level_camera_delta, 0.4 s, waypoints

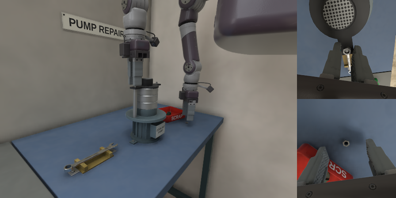R 193 233 688, -1 100 0, 5 0 -100, 66. L -42 58 497, 1 100 0, 54 -1 -84, 21. Base. Camera 276, 1 23 97, 100 -3 0

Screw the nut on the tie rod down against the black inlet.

L501500499499389500500 B500500500
